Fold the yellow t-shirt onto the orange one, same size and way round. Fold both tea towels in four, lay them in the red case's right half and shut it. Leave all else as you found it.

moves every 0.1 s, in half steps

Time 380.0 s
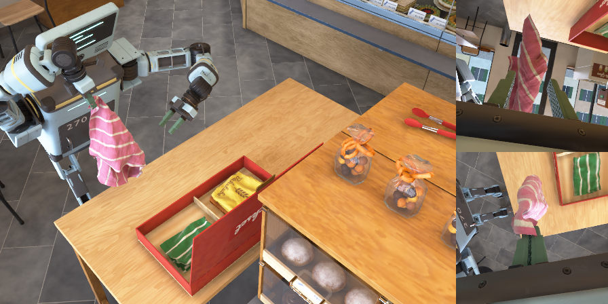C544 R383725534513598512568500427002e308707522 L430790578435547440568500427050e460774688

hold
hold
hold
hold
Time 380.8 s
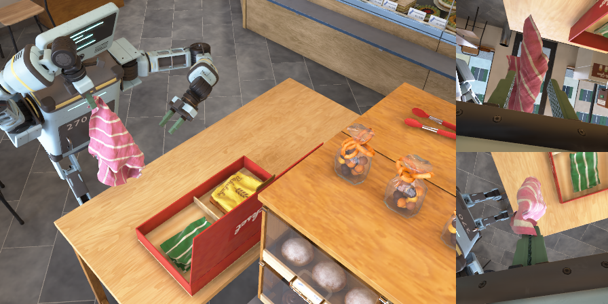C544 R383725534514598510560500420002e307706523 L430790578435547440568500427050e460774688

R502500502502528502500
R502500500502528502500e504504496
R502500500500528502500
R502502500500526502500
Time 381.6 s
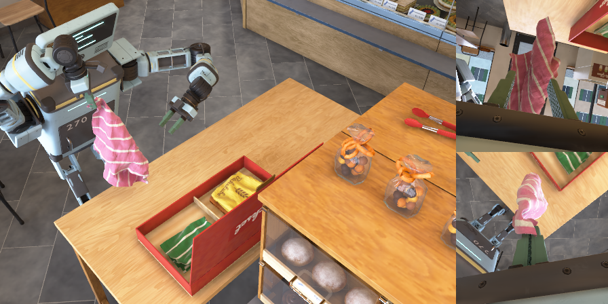C544 R384725535515599505523501403002e308707523 L430790578435547440568500427050e460774688

R502498502502526500500
R502500502500528500500
R500500500500528502500e502498502
R502500500500528502500e506504496
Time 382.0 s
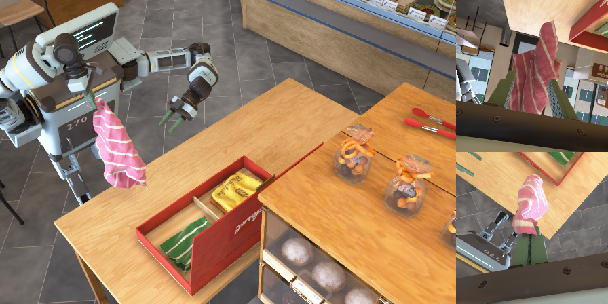C544 R384725535515599502502502400002e308706524 L430789578435547440568500427050e460774688

R502502500500526500500
R502502500500526500500
R500500500500528502500
R500500502500528502500
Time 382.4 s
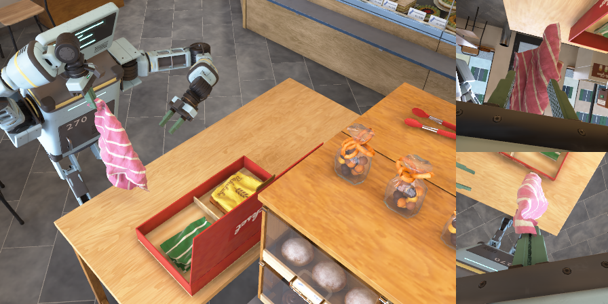C544 R384726535514599500484502401002e308705524 L430790578435547440568500427050e460774688

R502500502502526500500e504500502
R502500500502528500500e508506496
R500500500500528502500
R500498500500526502500
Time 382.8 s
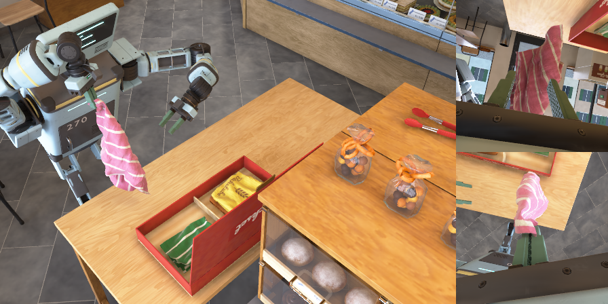C544 R385726535513599497462502408002e309705525 L430790578435547440568500427050e460774688

R502500502500526500500
R502500502500528500500
R500500500500528502500
R500500500502528502500
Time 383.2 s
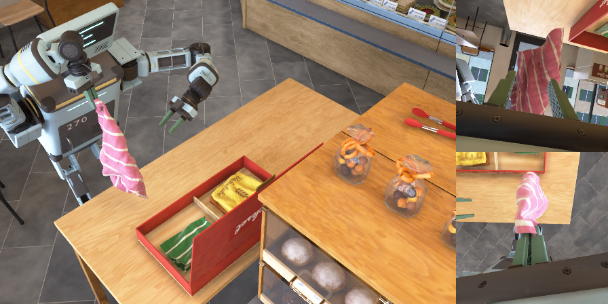C544 R385726535511599495444502417002e310704527 L430790578435547440568500427050e460774688

R502500502500526500500e506500500
R502500502500528500500
R500502500500528502500e508502500
R500502500502528502500
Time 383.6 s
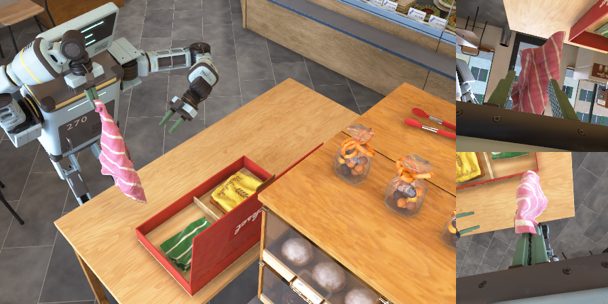C544 R385726536509599493428502431002e311704527 L430790578435547440568500427050e460774688

R500500500502526500500
R500498502500526500500
R500500502500526502500
R502500502500516502500
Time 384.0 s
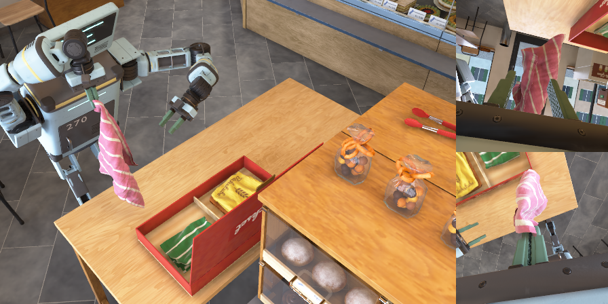C544 R385726536507599492416502445002e312703529 L430789578435547440568500427050e460774688

R502500500500506500500
hold
hold
hold
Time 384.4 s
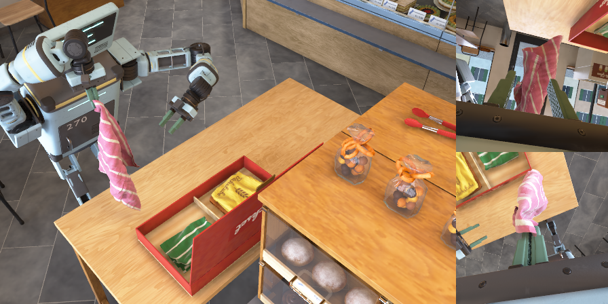C544 R385726536507599492416502446002e312703529 L430790578435547440568500427050e460774688

hold
hold
hold
hold
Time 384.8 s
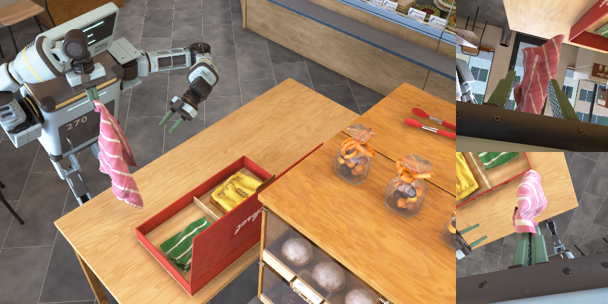C544 R385726536507599492416502446002e312703529 L430790578435547440568500427050e460774688

hold
hold
hold
hold
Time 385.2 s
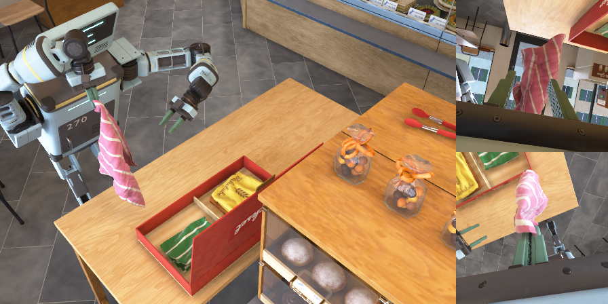C544 R385726536507599492416502446002e312703529 L430790578435547440568500427050e460774688

hold
hold
hold
hold
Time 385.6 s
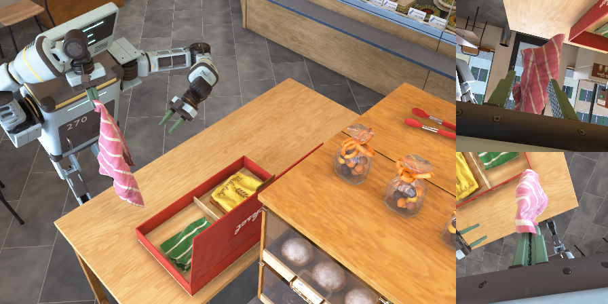C544 R385726536507599492416502446002e312703529 L430790578435547440568500427050e460774688

hold
hold
hold
hold
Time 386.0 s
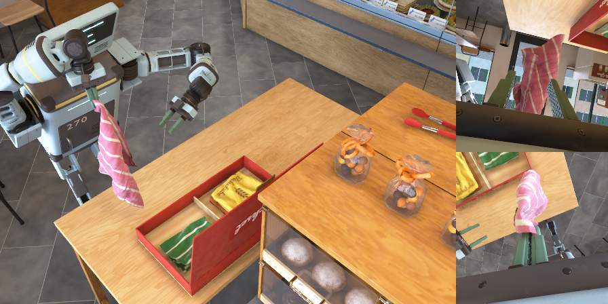C544 R385726536507599492416502446002e312703529 L430790578435547440568500427050e460774688

hold
hold
hold
hold
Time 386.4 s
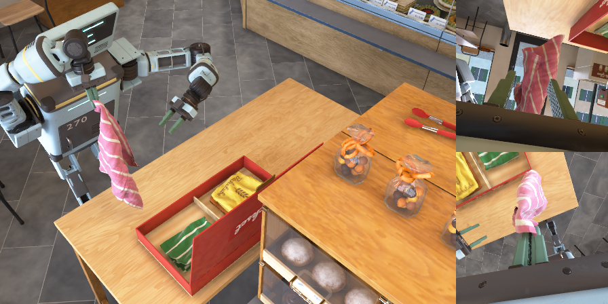C544 R385726536507599492416502446002e312703529 L430790578435547440568500427050e460774688

hold
hold
R500500500500506500500 L486496493496498502500
R500500500500510500500 L475492489494494506497
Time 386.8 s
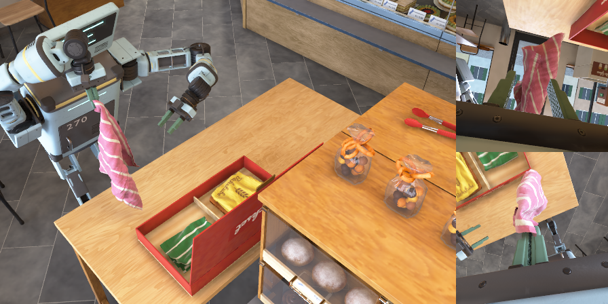C544 R385726536507599492415502448002e312703529 L429789578435546439569500427050e460774688

R500500500500512498500 L469492486494492506500
R500498500500512498500 L469492486494492506500
R498498500502514498500 L471490486492492508500e500496504
R500500500502514500500 L471490486492492508500
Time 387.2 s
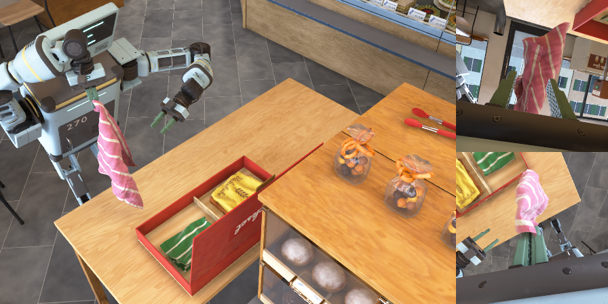C544 R385726536507599492410503457002e311702530 L421787574438538432573499432047e460774689

R500500500500512500500 L471490486494494506500
R500498500500512498500 L471490486494494506497
R500500500502514498500 L471490486492492506500
R500500500502512500500 L471490486492492506500
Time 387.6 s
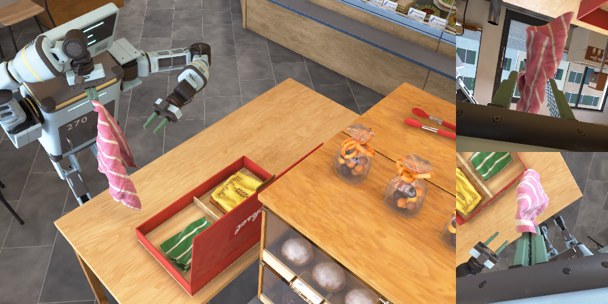C544 R385726536507599493406504466002e311702530 L415785571440532427577499436044e461775688

R500500500500512500500 L471492486494492506500
R500500500500512498500 L471492488494492508500
R500500500500512498500 L469490486492494508500
R500500500500514498500 L471490486492494506500
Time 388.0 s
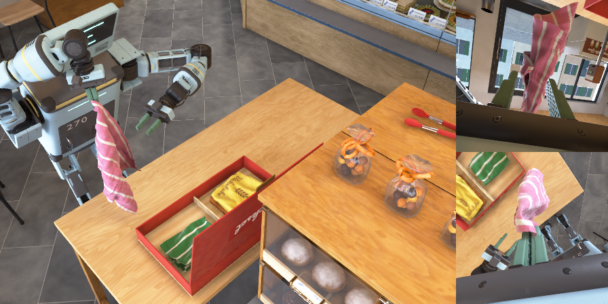C544 R385726536507599492403505474002e311702531 L408783568442525422580499440044e461775686

R500500500500514500500 L471490486494492506500
R500500500502512500500 L471490486494492506497
R500498500502512498500 L471490486494492506500e507470482
R500498500500512498500e500502494 L473490488494492506500e505456480
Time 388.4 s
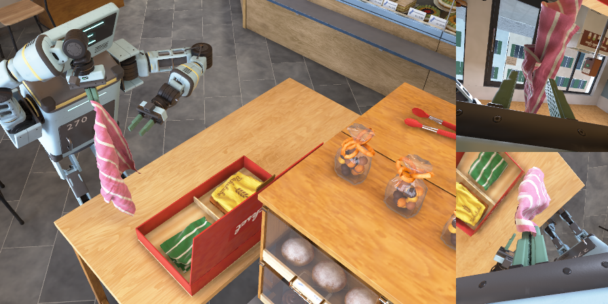C544 R385725536507599492401506484002e311701531 L402781565447519418584500446044e463772682

R498500500500508500500 L482492493496496504500e503468484
L492498498498500502500e502490494
L500500500e500498500
R502498502
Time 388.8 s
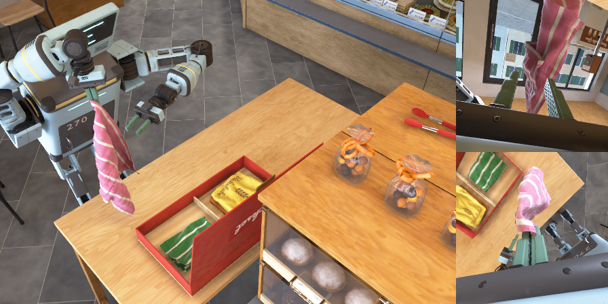C544 R385725536507599492401506486002e311702530 L400780564447517417584500446041e463767680

hold
hold
hold
hold
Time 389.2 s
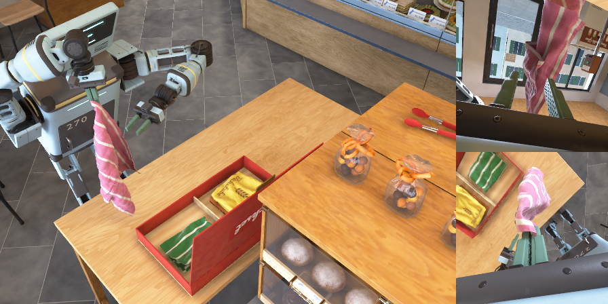C544 R385726536507599492401506486002e311702531 L400781564447517417584500446041e463767680

hold
hold
hold
hold
hold
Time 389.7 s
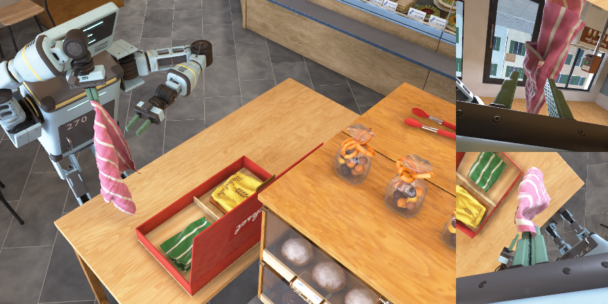C544 R385726536507599492401506486002e311702531 L401781564447517417584500446041e463767680

hold
hold
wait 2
L500500498500500500497
L499502488500498500500
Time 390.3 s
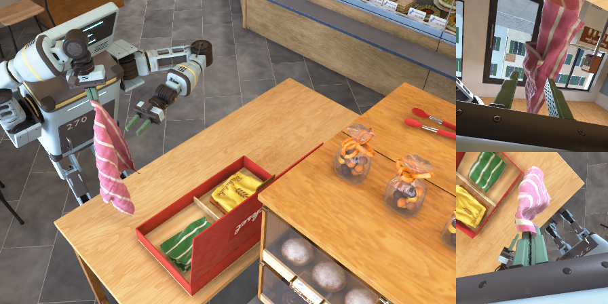C544 R385726536507599492401506486002e311702531 L401781564447517417584500446038e463767680

L493502478
L492502471500498500496
L492504468502496500500
L490504463502494500496
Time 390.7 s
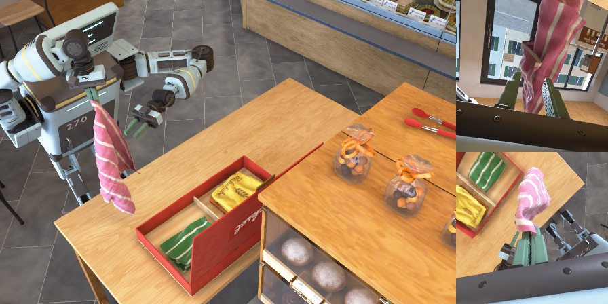C544 R385726536507599492401506486002e311702531 L399781558449518416585500448034e464771673

L490504461500494500500
L492502462498494500500
L490502467
L487504473
